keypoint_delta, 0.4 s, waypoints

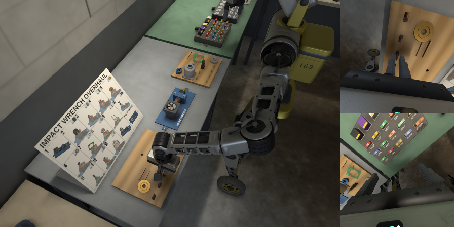R 375 722 1320, 0 100 0, 81 0 59, 110. L -25 849 378, 0 100 0, -91 0 41, 11. Base. Camera 911, 0 79 62, 100 0 0

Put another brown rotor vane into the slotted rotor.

R500500500 L501508499498500502498500502 B500500500
